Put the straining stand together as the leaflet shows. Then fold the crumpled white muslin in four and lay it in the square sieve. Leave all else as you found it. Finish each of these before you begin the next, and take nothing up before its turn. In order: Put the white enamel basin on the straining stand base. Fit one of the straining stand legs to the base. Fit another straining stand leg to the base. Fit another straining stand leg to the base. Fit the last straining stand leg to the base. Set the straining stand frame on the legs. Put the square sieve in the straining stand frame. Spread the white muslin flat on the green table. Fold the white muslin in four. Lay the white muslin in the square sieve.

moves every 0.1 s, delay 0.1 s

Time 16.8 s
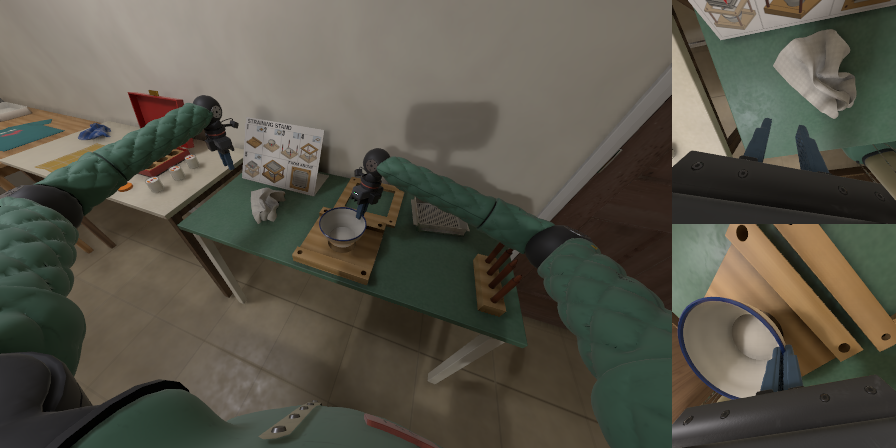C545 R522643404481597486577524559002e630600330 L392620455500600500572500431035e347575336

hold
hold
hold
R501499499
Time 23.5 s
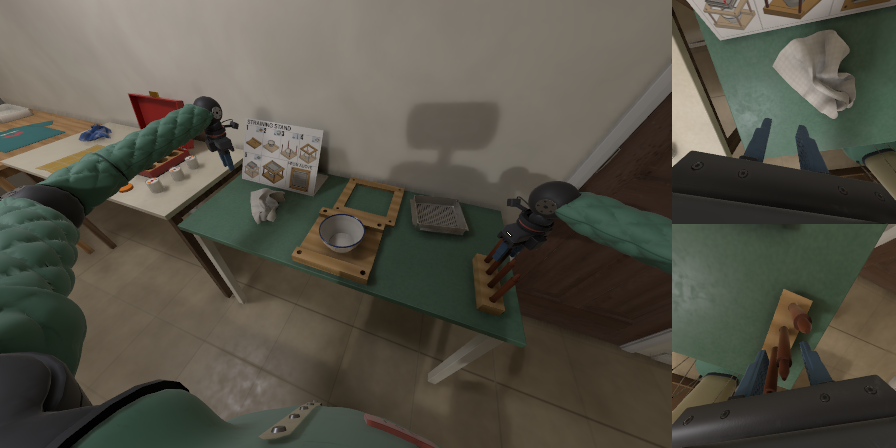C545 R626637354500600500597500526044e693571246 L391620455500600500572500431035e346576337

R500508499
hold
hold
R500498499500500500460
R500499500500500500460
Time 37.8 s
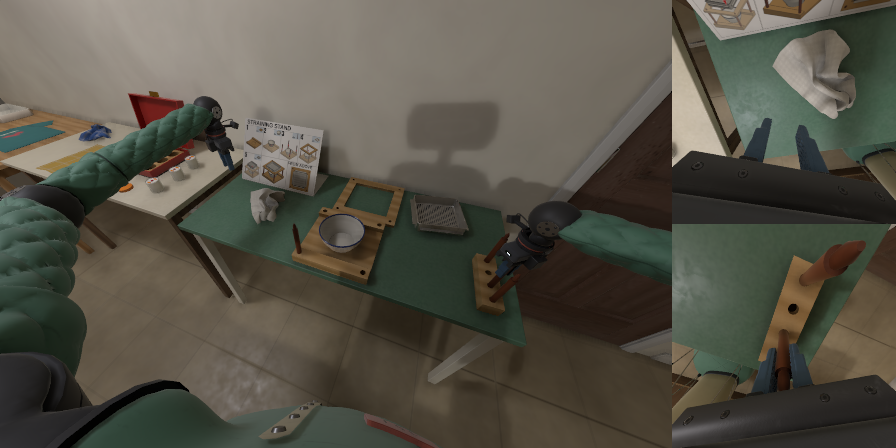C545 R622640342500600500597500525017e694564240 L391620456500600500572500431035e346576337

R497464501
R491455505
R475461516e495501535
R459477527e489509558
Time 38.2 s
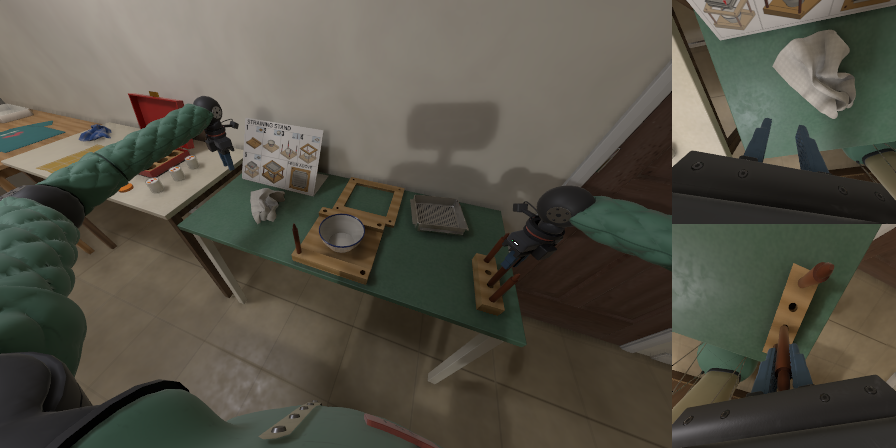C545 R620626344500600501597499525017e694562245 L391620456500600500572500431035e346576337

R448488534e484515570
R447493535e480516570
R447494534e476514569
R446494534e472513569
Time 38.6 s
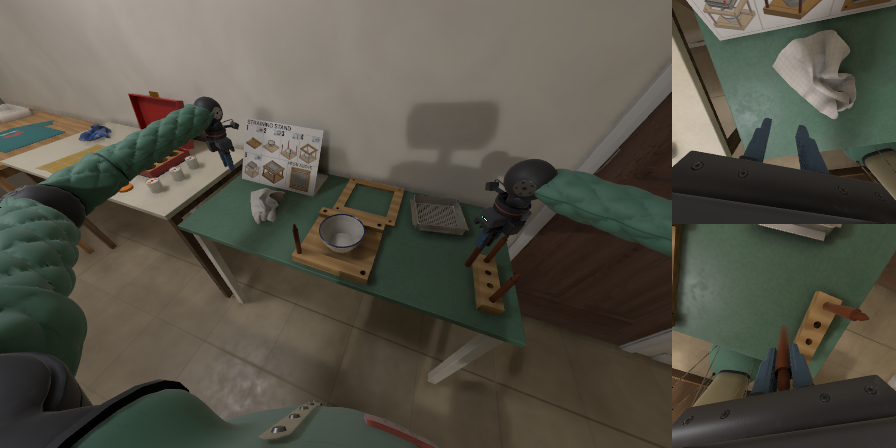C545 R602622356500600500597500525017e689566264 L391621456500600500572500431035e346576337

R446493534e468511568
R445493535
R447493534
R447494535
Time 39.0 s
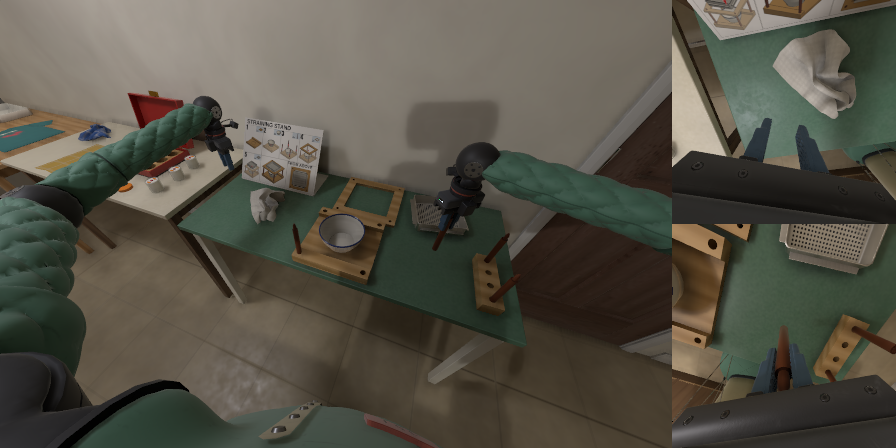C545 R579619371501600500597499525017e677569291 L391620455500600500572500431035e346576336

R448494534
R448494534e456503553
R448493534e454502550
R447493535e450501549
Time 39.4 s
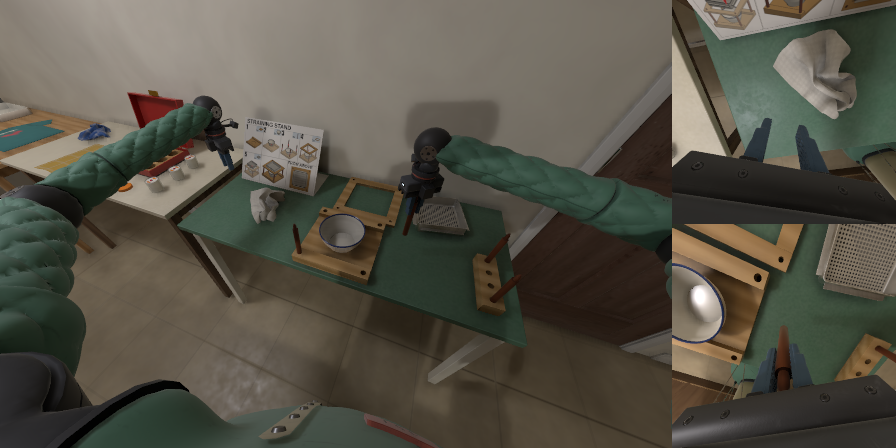C545 R557617385501600500597499525017e661572313 L391620455500600500572500431035e346576336

R448494534e449502545
R448494534e446502543
R449494534e446500539
R449493534e443499537
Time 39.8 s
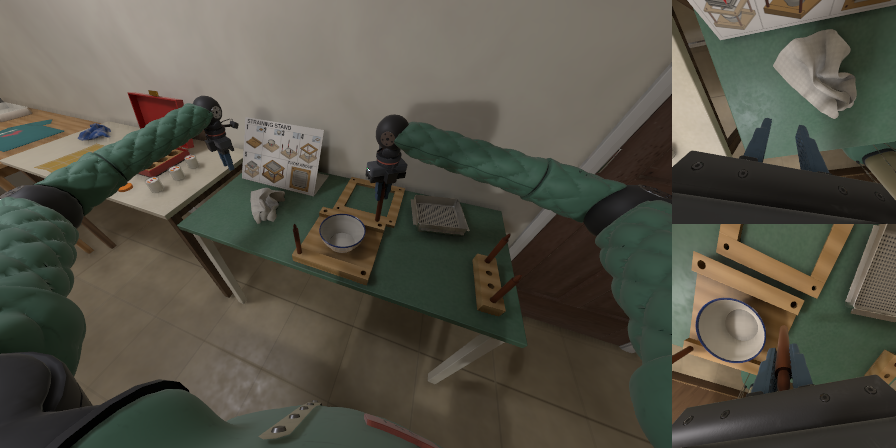C545 R535615400501600500597499525017e641571332 L391620455500600500572500431035e346575336

R448493534e442498534
R448494533e440499531
R447494534e437497529
R449496534e435498526
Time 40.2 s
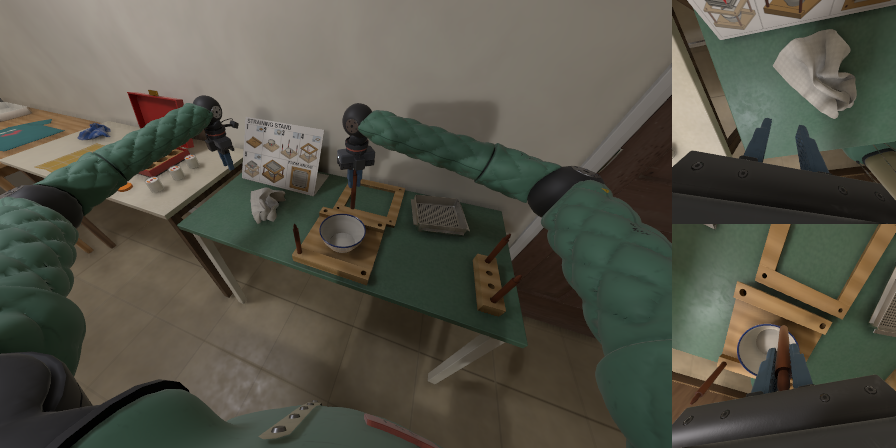C545 R510613417501600499597499525017e612569348 L392620454500600500572500431035e347575335

R453508531e438502521
R459521527
R473532518
R488534509
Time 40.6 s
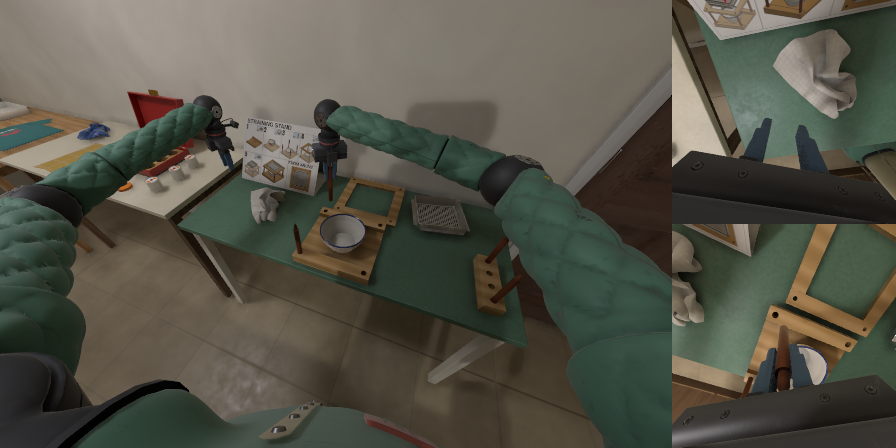C545 R493617428501600499597499525017e596569354 L392620454500600500572500431035e347575335

R499526502
R502515499
R501510498
R501508499
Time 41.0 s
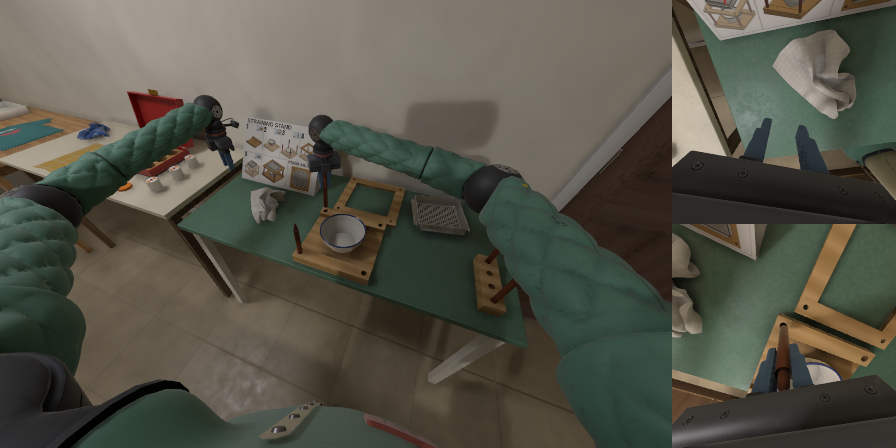C545 R490629430500600500597500525017e591576354 L392620454500600500572500431035e347575335

hold
R501500499
hold
hold
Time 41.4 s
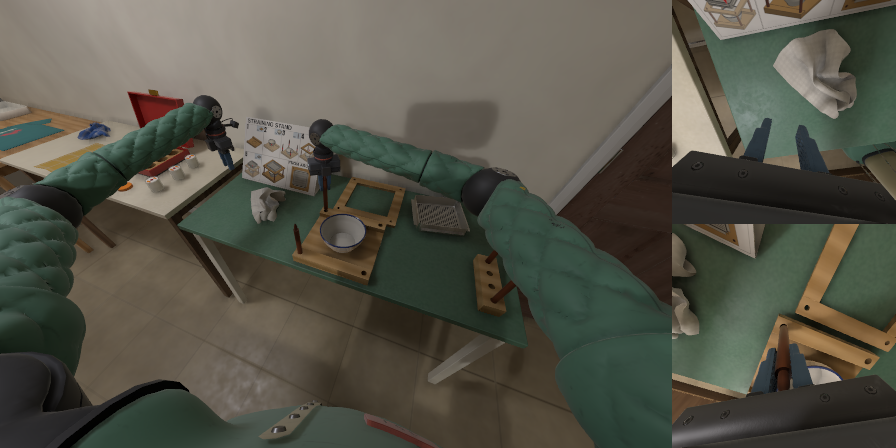C545 R490630431500600500597499525017e592576354 L392620454500600500572500431035e347575335

hold
hold
R502498498
hold
hold
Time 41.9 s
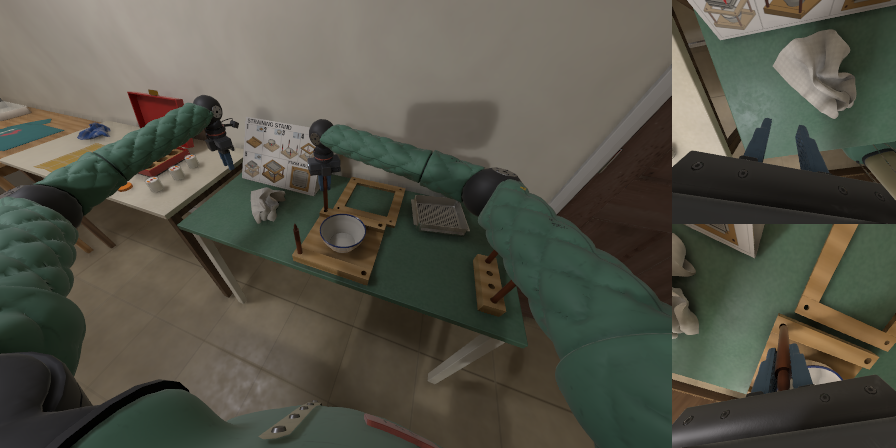C545 R490630430500600500597499525017e592576354 L392620454500600500572500431035e347575335

hold
R500502499
R500508498e490506501
R501513498e490507501
R501516499500500501500e491509500
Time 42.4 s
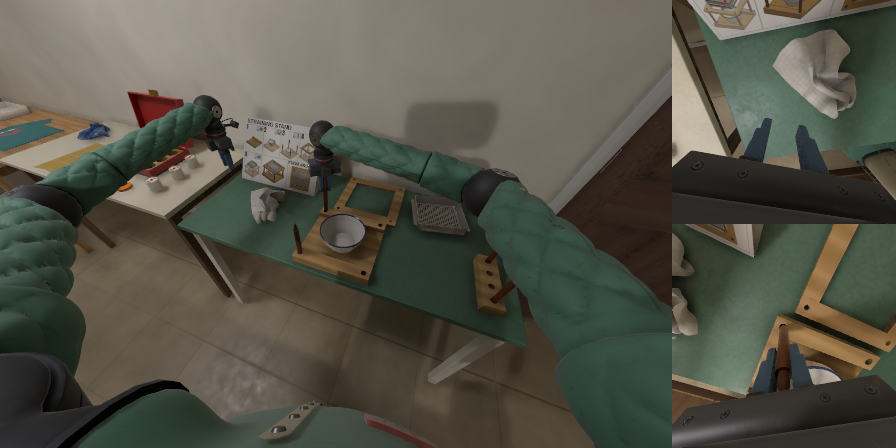C545 R490632430500600500597499525017e592577354 L392620454500600500572500431035e347575335

R502518499
R501516498
R501509498
hold
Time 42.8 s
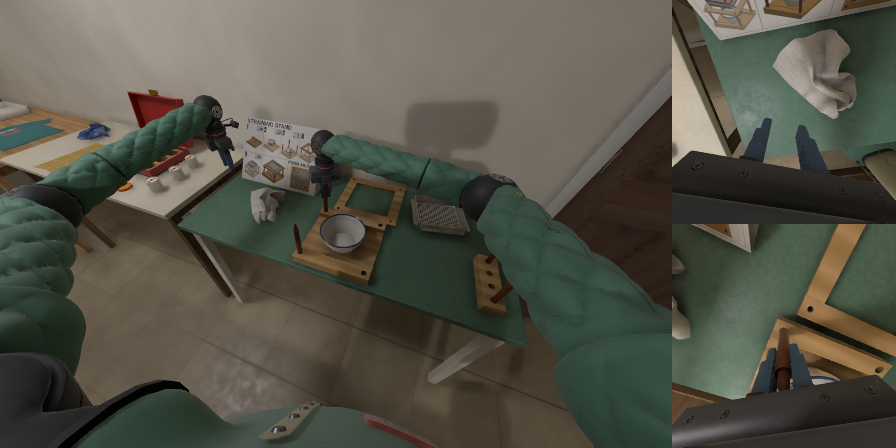C545 R490640430499600500597501525017e592580353 L392620454500600500572500431035e347575335

hold
R501499499500500499528
hold
hold
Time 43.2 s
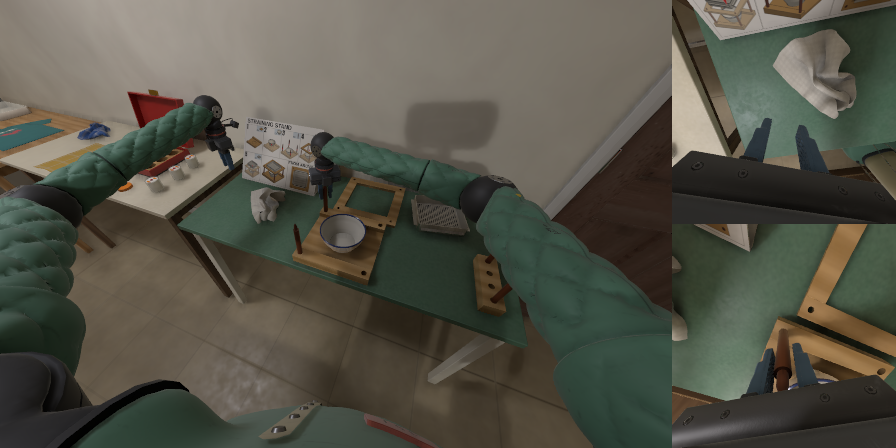C545 R490641430500600501597500525035e592581353 L392620454500600500572500431035e347575335

hold
R501497498
R501489498
R501478499
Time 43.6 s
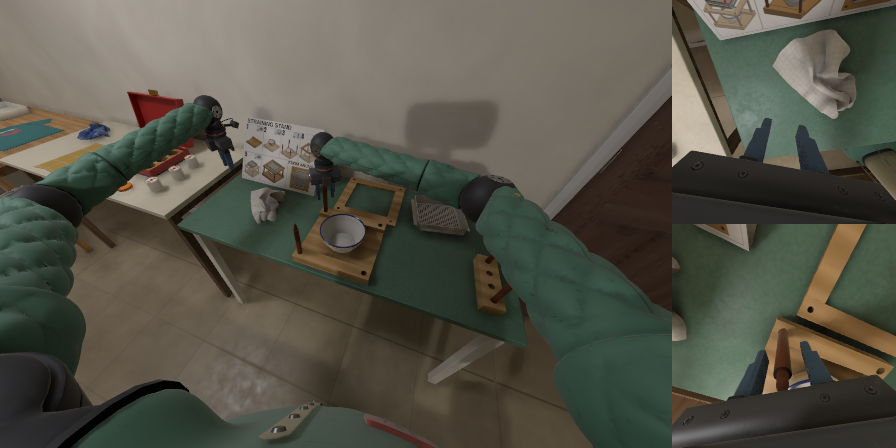C545 R490640430500600500597500525045e591581353 L392620454500600500572500431035e347575335

R501462499
R502450498e496478505
R512446493e506476503
R524453488e518483498
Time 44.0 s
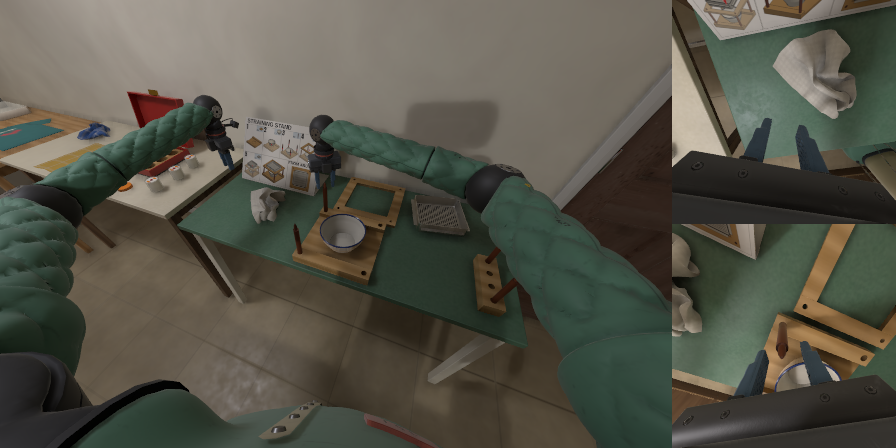C545 R492621429500600501597500525045e595571354 L392620454500600500572500431035e347575335

R541472481e534494491
R553491475e545502485
R561500472e551507480
R559501472e550507477
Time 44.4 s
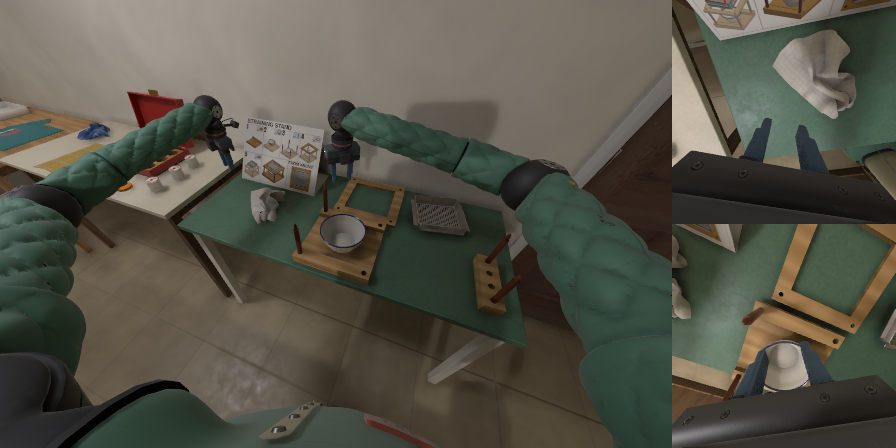C545 R508615422500600501597499525045e609569350 L392620454500600500572500431035e347575335

R559501472e550506474
R558502472e546507473
R559502471499500500500e547504470
R559502472
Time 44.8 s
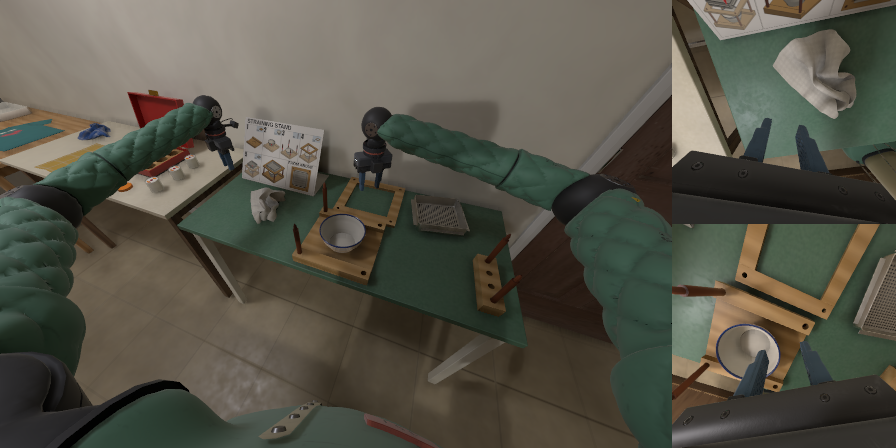C545 R532615411500600501597500525045e632571338 L391620454500600500572500431035e346575335

R561501472
R559502472
R560502471
R559501472e539498460
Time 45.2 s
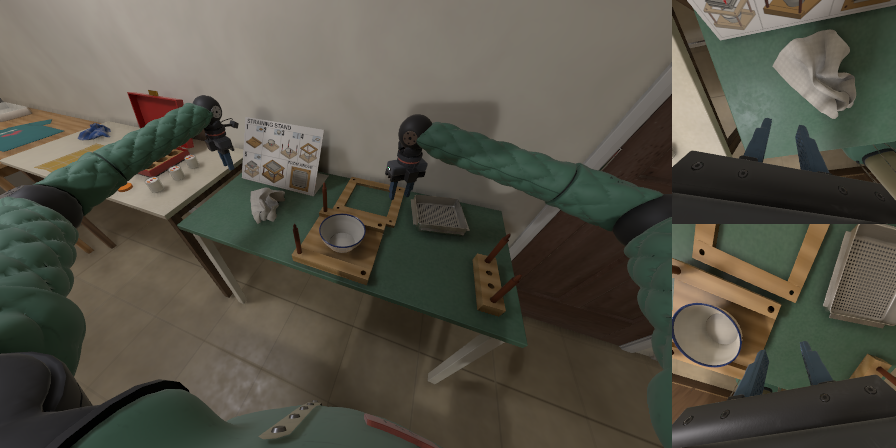C545 R559616398500600501597500525045e657571318 L391620455500600500572500431035e346575336

R559500472e538495458
R559500472
R559501471
R559501472
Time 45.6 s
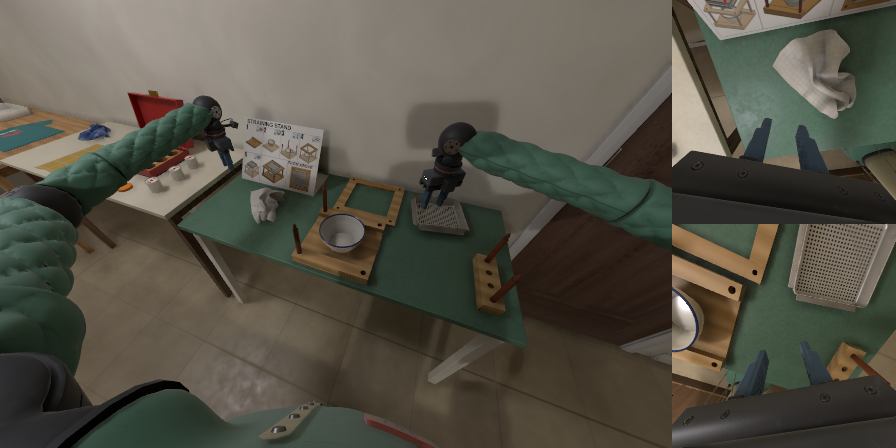C545 R583617387500600501597500525045e673569298 L391620455500600500572500431035e346575336

R559501472
R560501472e526493452
R558501472e522492454
R559500472e520491453
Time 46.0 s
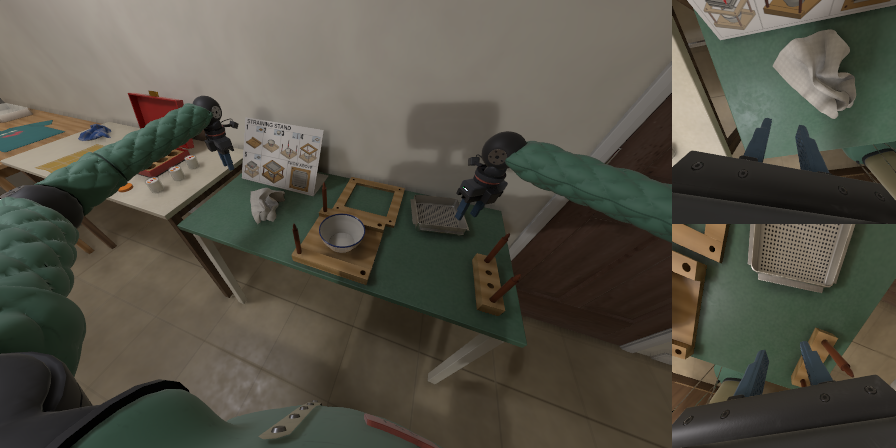C545 R604618378500600500597500525045e682567281 L391620455500600500572500431035e346576336

R555501473e516492457
R551500476
R539500482
R526500488
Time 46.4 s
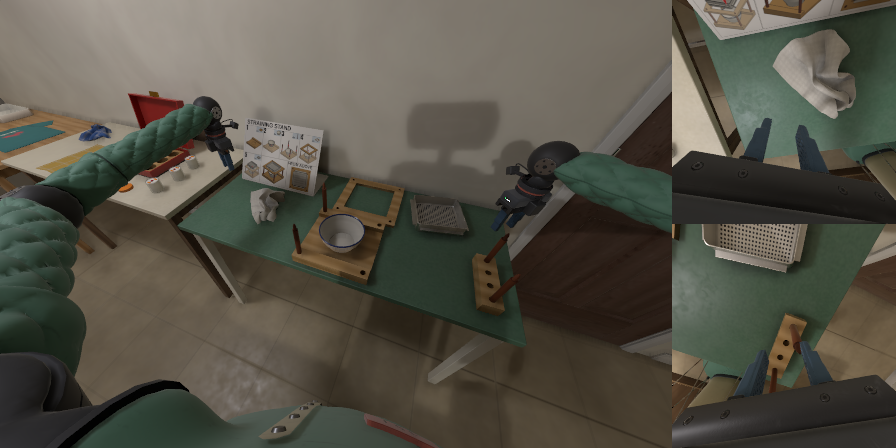C545 R626619368500600500597500525045e691563260 L391620455500600500572500431035e346576337

R512500493
R503499497
hold
hold
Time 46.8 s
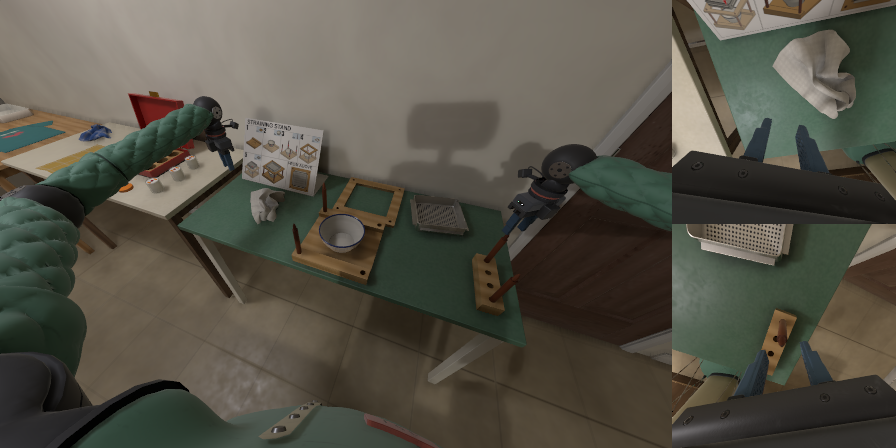C545 R631619366500600500597500525045e692562254 L391620455500600500572500431035e346576337

hold
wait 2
R499499499
hold
hold
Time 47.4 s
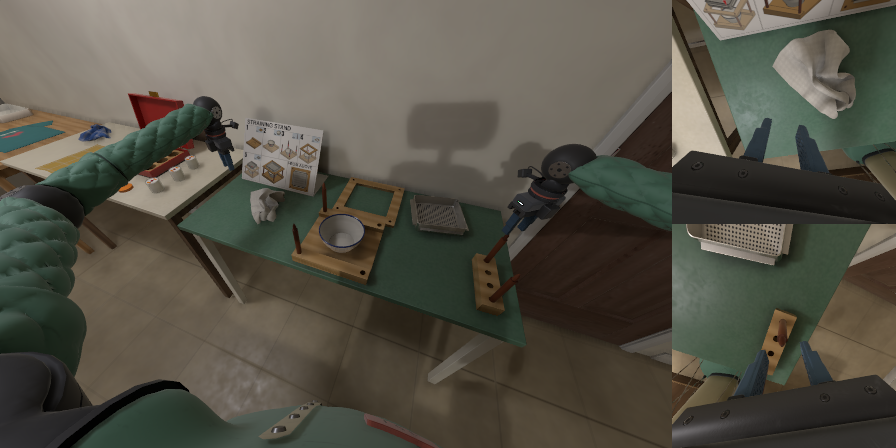C545 R631619366500600500597500525045e692562254 L391620455500600500572500431035e346576337

hold
R499505500
R499512500
R499523500
R500530500
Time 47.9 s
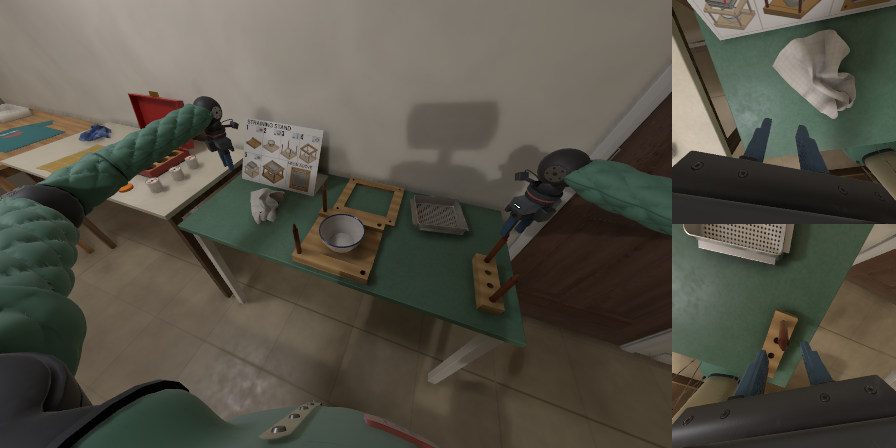C545 R630623366500600500597500525045e692563255 L391620455500600500572500431035e346576337

R500535499
R500533499500500500500
R500527498
R500517499
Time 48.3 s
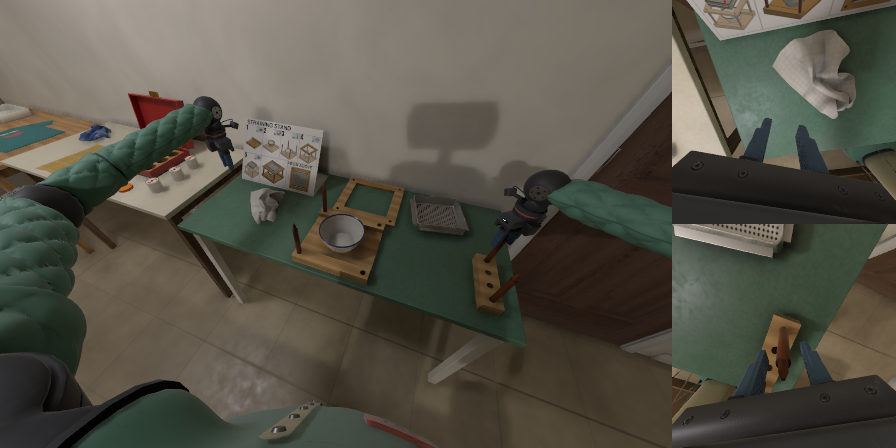C545 R630637366500600500597500525045e691567255 L391620455500600500572500431035e346576337

R500508499e498501508
Re498500508
hold
R500499499500500500460
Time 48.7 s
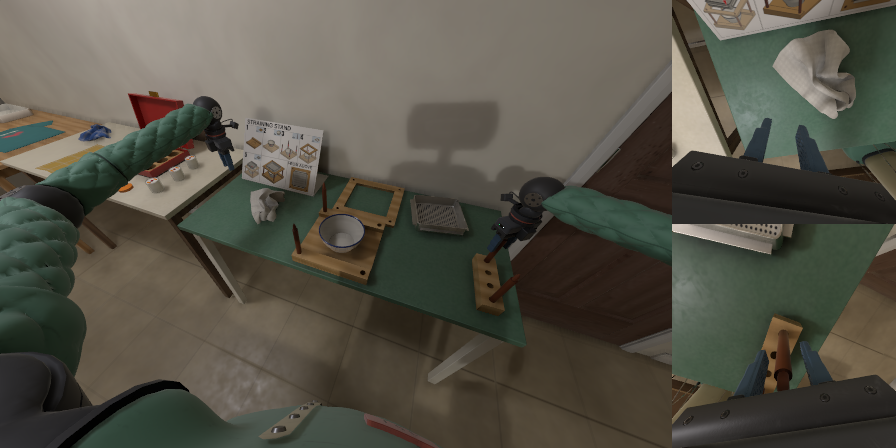C545 R630641366500600500597500525045e691567256 L391620455500600500572500431035e346576337

R500499499500500500460
R500499499500500500460
R500498499500500500471
hold
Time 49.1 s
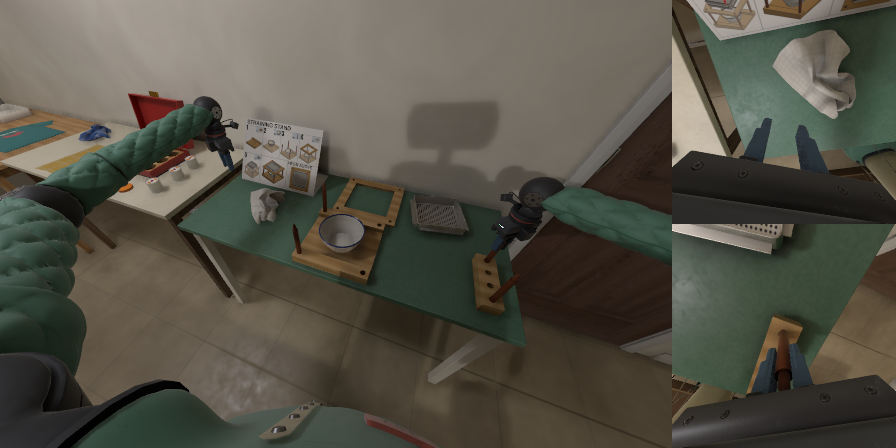C545 R630641366500600500597500525017e691567256 L391620455500600500572500431035e346576337

hold
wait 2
R500491499
R499480499
R497465499
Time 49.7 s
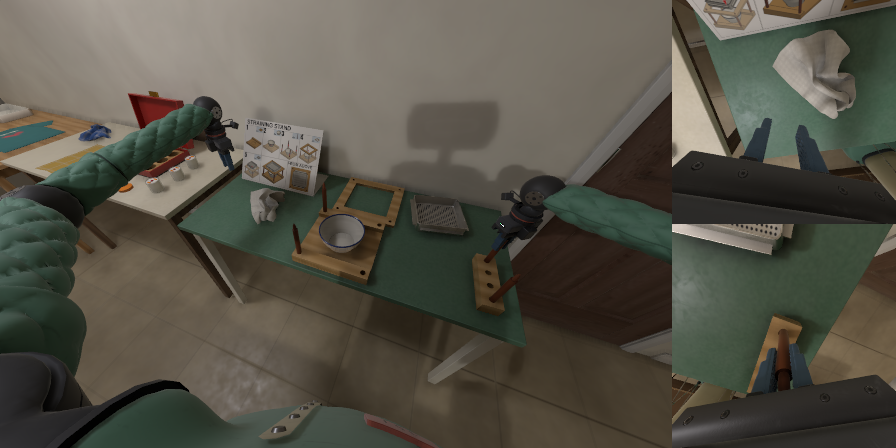C545 R630639366500600500597500525017e691567256 L391620455500600500572500431035e346576337

R492457498
R473464496
R453479494
R440491493e490507535
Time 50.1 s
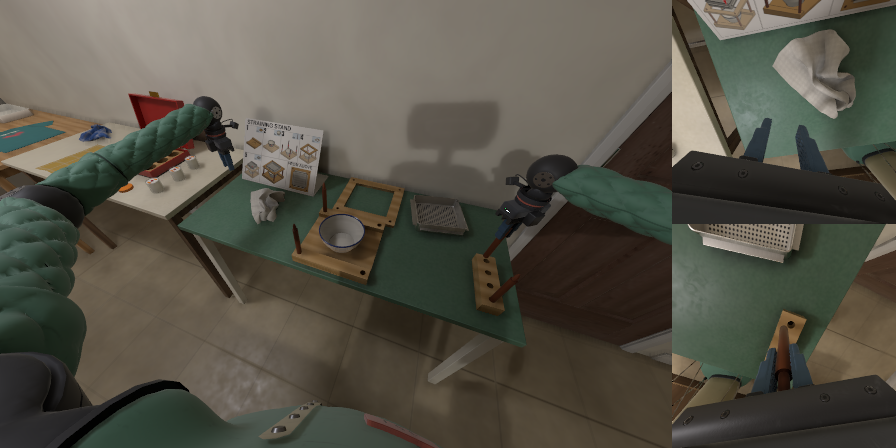C545 R620624365500600500597500525017e691565260 L391620455500600500572500431035e346576337

R438496494e487508540
R438497493e485511541
R438498492e482513543
R439498492e480511545
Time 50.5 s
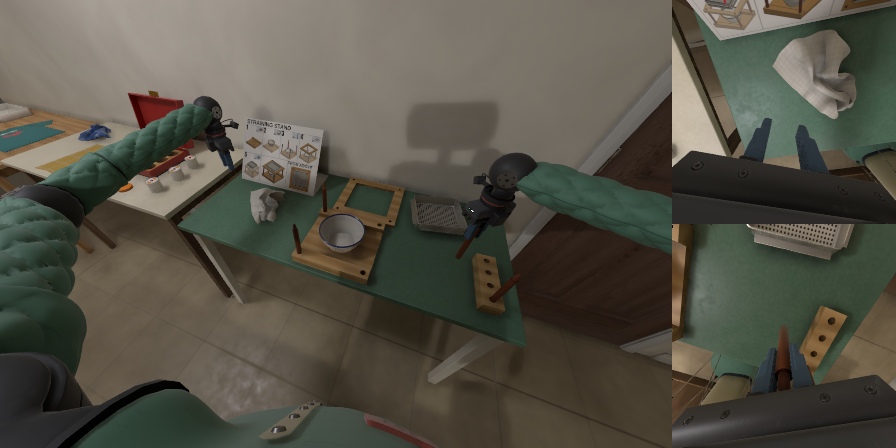C545 R597623362500600500597500525017e687567270 L391620455500600500572500431035e346576336

R438498492
R438498493
R438499493
R439499493e468512549
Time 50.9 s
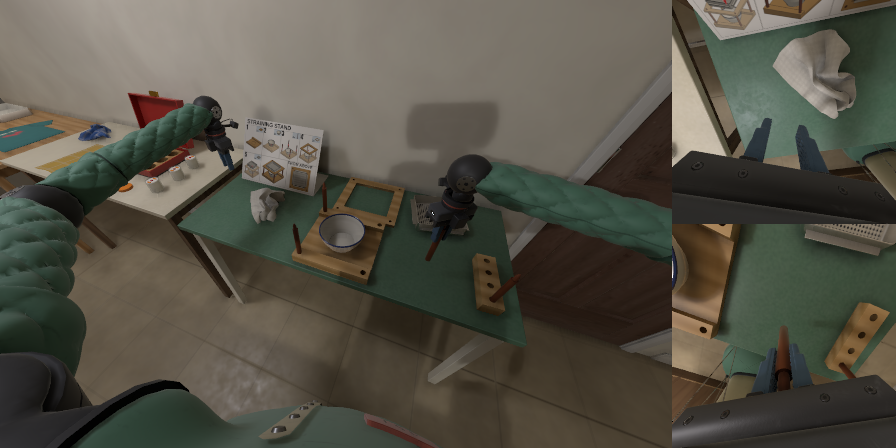C545 R572622360501600500597500525017e679571288 L391620455500600500572500431035e346576336

R438498492e464511550
R439497492e461511549
R440498492e458512547
R439498492e454512547
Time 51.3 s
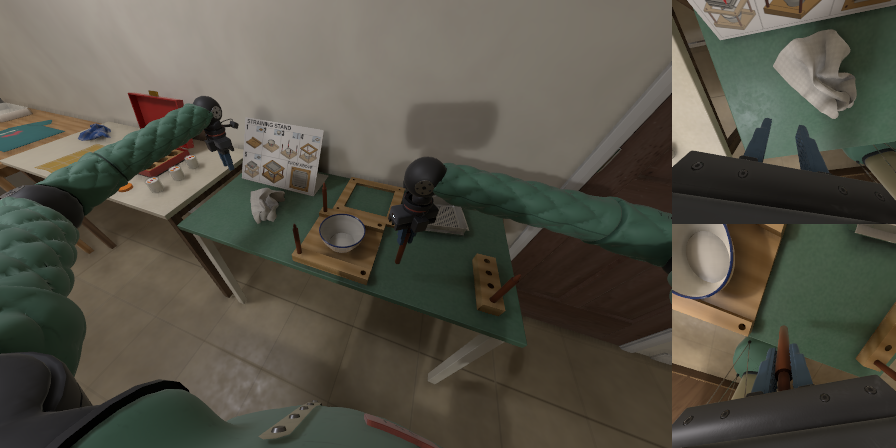C545 R543622356500600499597500525017e660577313 L391620455500600500572500431035e346576336

R442499493e453512543
R457507494e465514529
R472514496e476514517
R487515497
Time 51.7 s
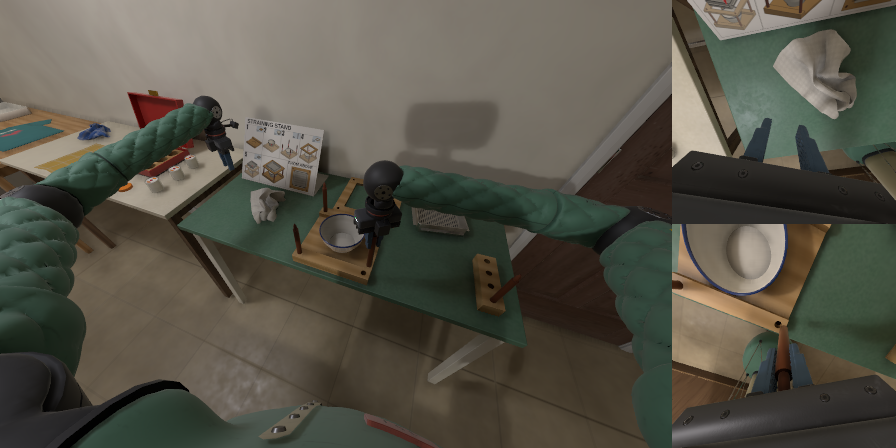C545 R525624354501600499597500525017e648580324 L391621455500600500572500431035e347576336

R497510498
R501508498
R501507499
R500504499
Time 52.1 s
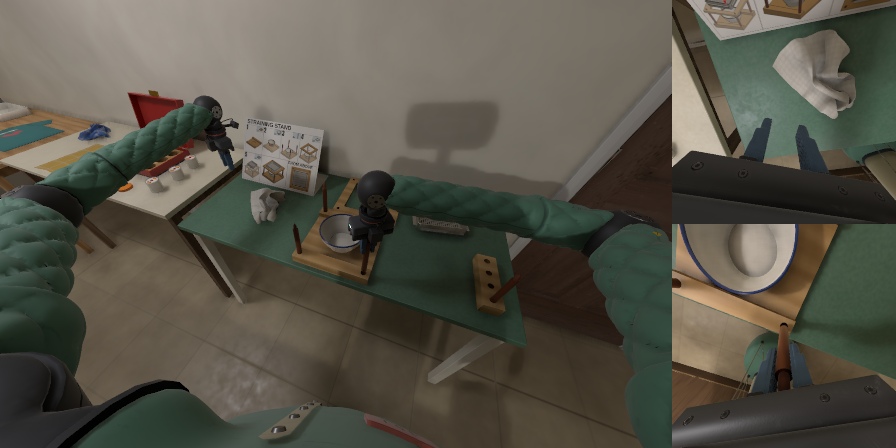C545 R523629354500600499597500525017e645584326 L391620455500600500572500431035e346576336

R500501499
hold
hold
hold
hold
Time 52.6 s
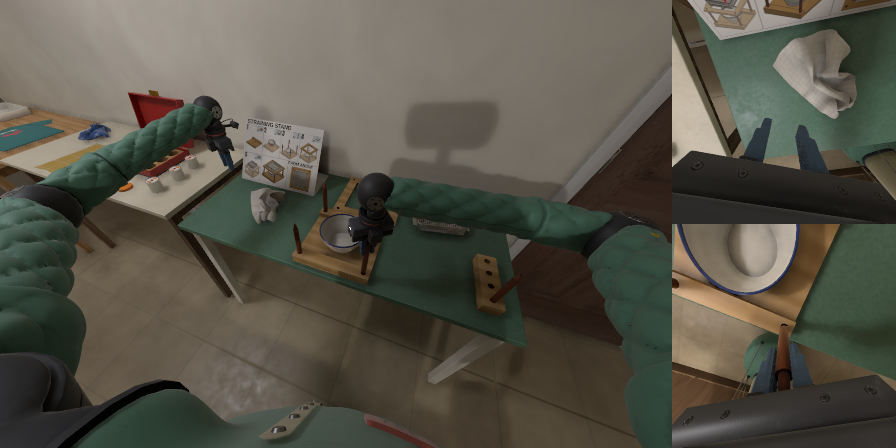C545 R523630354500600500597500525017e645584325 L391620455500600500572500431035e347576336

R502499499
hold
hold
hold
R501502498
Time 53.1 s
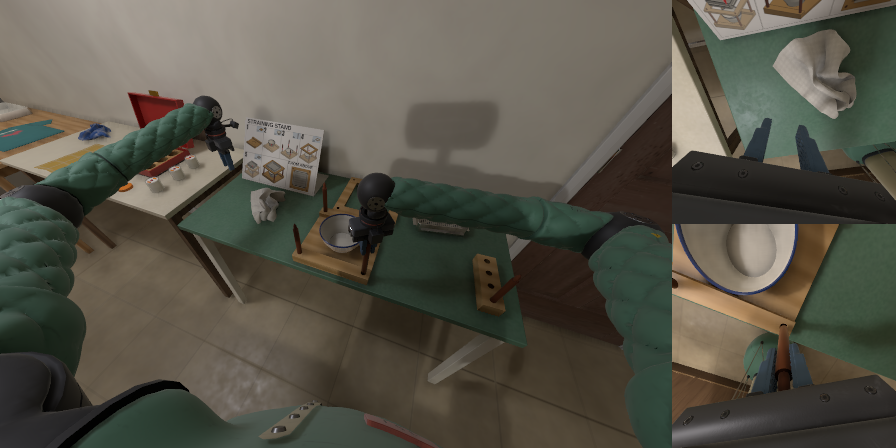C545 R523630354500600499597500525017e645584325 L391620455500600500572500431035e347576336

R502505498
R502508498
R501509499
R501513499
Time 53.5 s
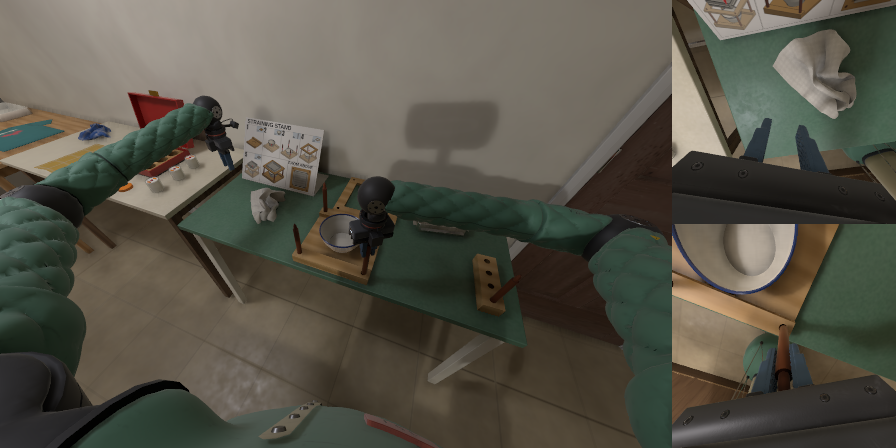C545 R523634354500600500597500525017e646586324 L391620455500600500572500431035e347576336

R501515499
R501515498
R501512498
hold
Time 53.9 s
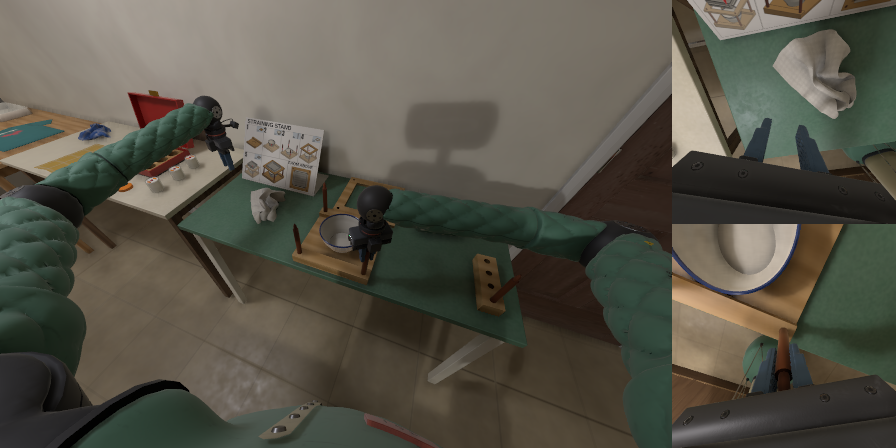C545 R523640354500600500597500525017e646589323 L391620455500600500572500431035e347576336

R502501499
hold
hold
R501500499500500499528
hold
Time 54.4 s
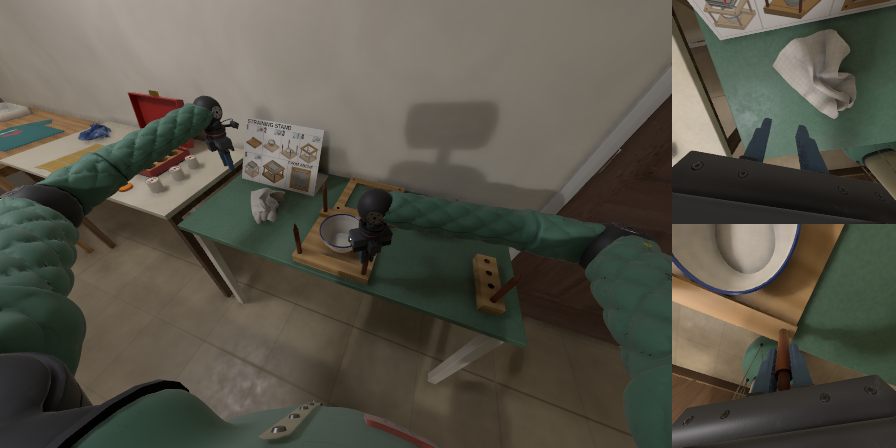C545 R523641354499600500597501525017e646590323 L391620455500600500572500431035e347576336

hold
hold
R501496499
R501489499
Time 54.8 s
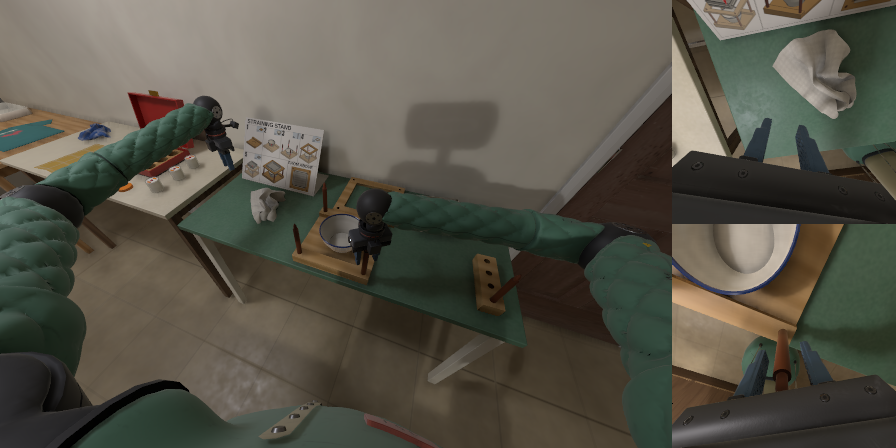C545 R523641354500600500597500525045e645590323 L391620455500600500572500431035e347576336

R501480499
R500465499e499482508
R502452498
R510447496
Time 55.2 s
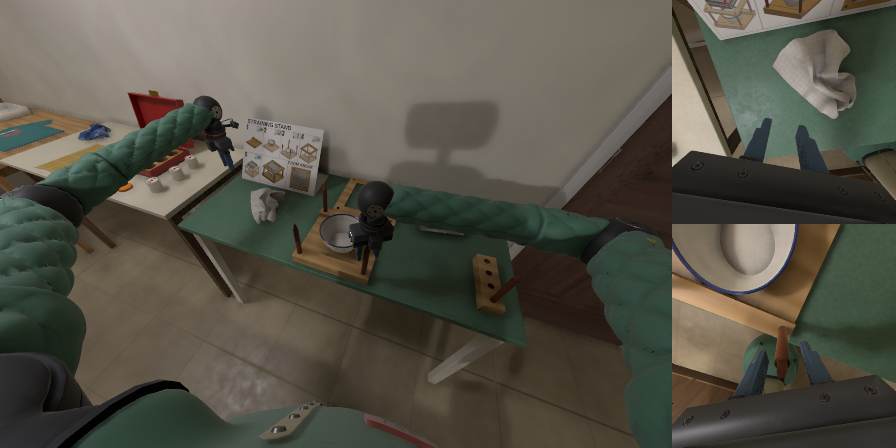C545 R524633354500600500597500525045e646586324 L391620455500600500572500431035e346576336

R522451493
R540471489
R554489486
R562501483e548493450
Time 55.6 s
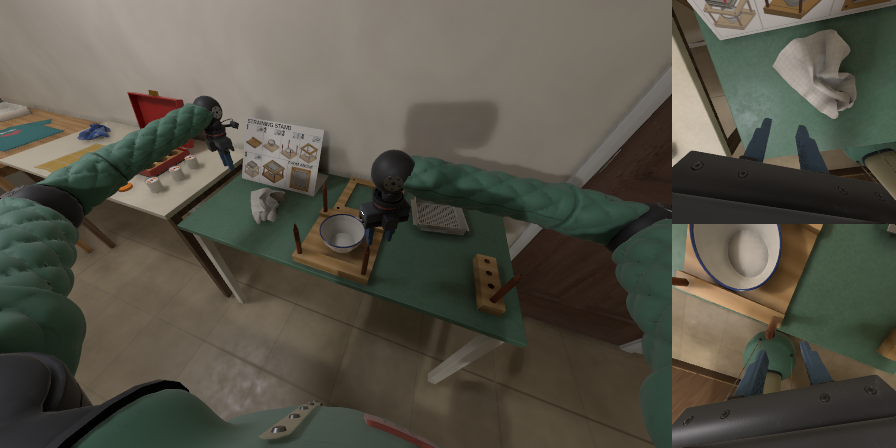C545 R532615352500600500597500526045e654576321 L392621455500600500572500431035e347576336

R561502484
R561502484
R559502484
R561502484500500500500
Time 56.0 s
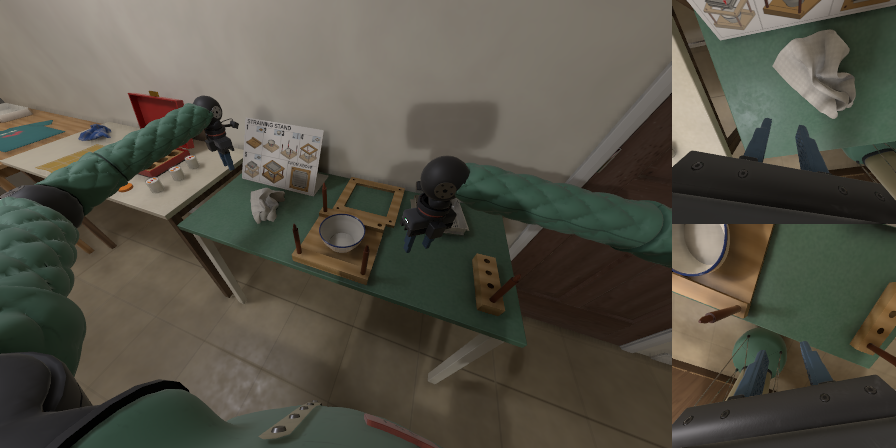C545 R560616345500600500597500526045e677572291 L391620455500600500572500431035e346576336

R561502483
R562502483e530484435
R560502484
R562502484
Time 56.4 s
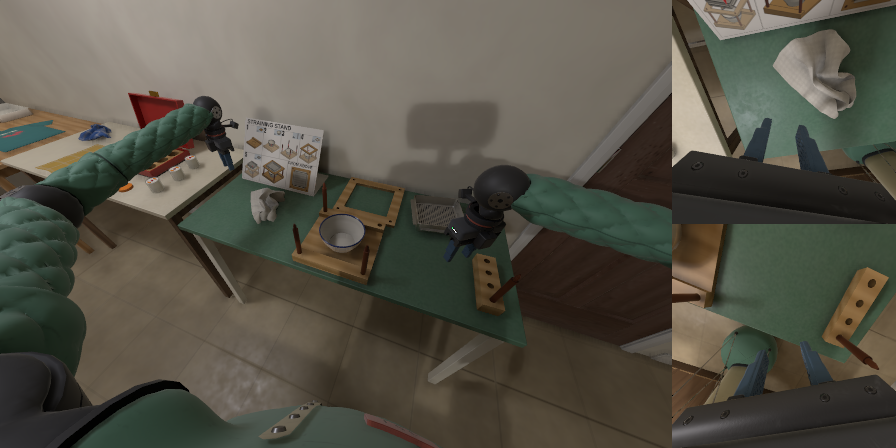C545 R585617339500600500597500526045e690565263 L391620455500600500572500431035e346576337

R560502484
R558501485
R553501486
R540501489
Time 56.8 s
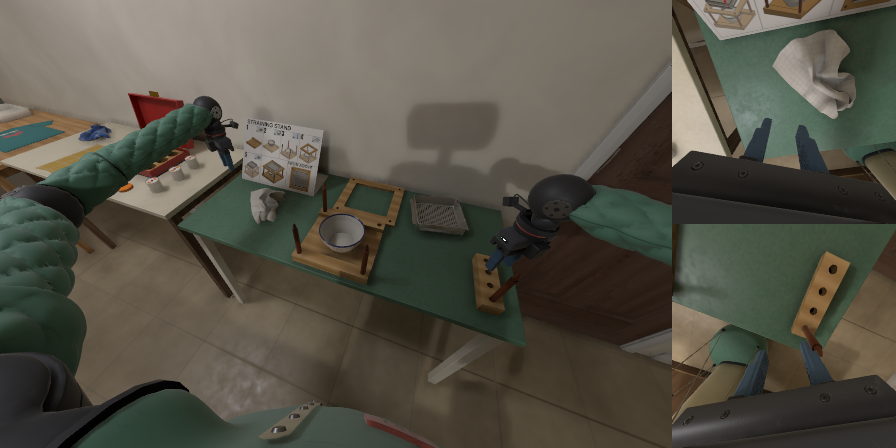C545 R606618334499600500597501526045e695560242 L391620456500600500572500431035e346576337

R526501492
R512500496
hold
hold
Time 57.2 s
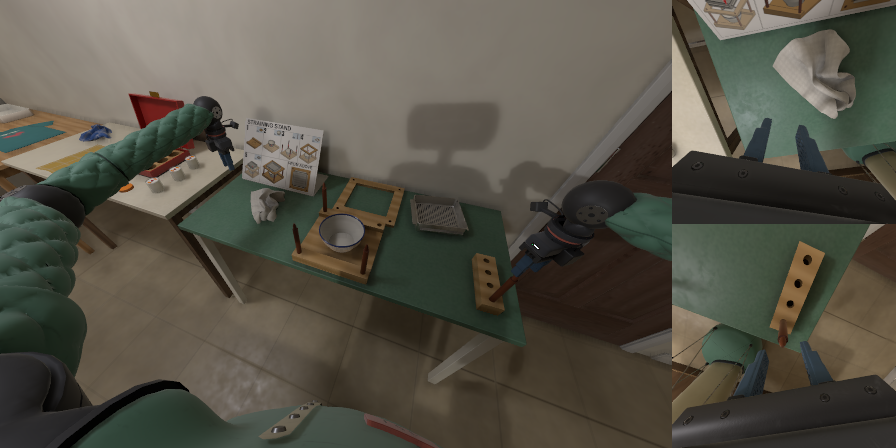C545 R619619331500600500597500526045e696557230 L391620456500600500572500431035e346576337

hold
hold
hold
hold
R499499500
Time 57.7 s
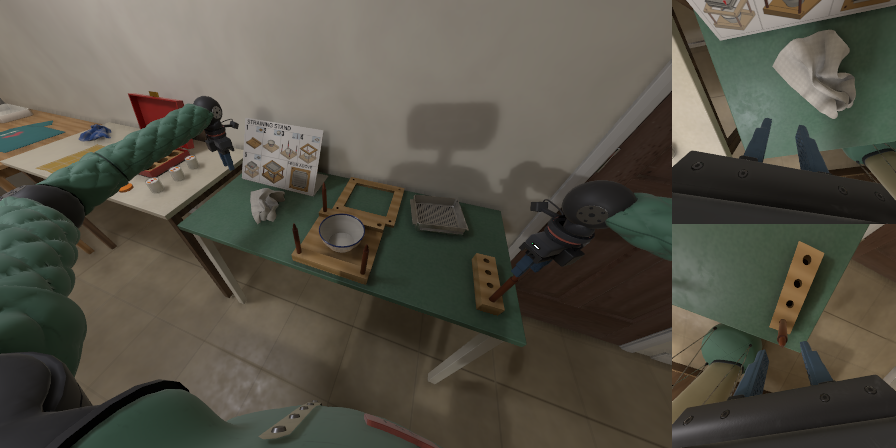C545 R618619331500600500597500526045e696557230 L391620456500600500572500431035e346576337

hold
hold
hold
R499504498
R498512498
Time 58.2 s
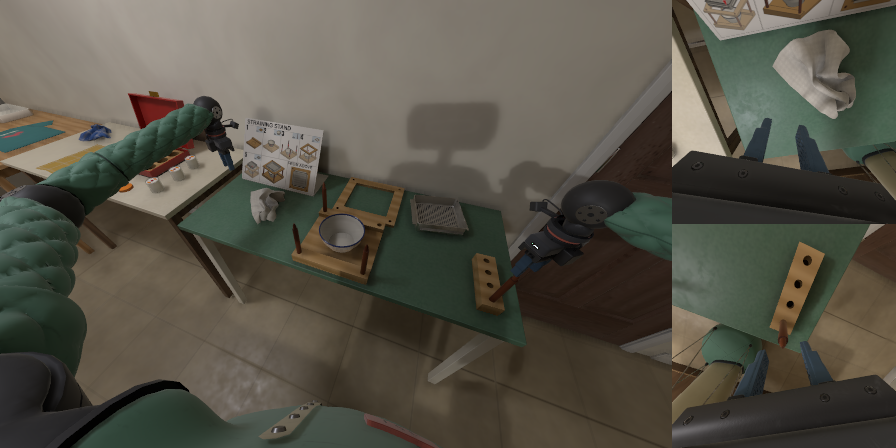C545 R618619331500600500597500526045e696557230 L391620456500600500572500431035e346576337

R498523498
R498530498
R499535498
R500534499
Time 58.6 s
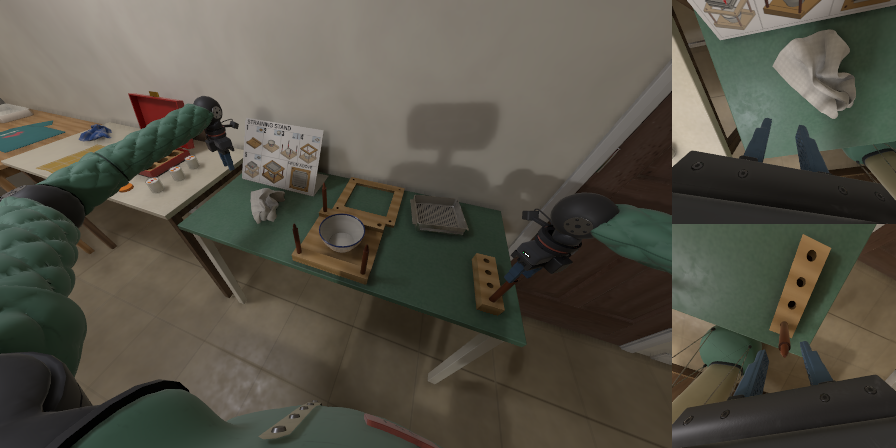C545 R617630330500600500597500526045e695560232 L391620456500600500572500431035e346576337

R500526499e499506510
R500517499
R500507499
hold
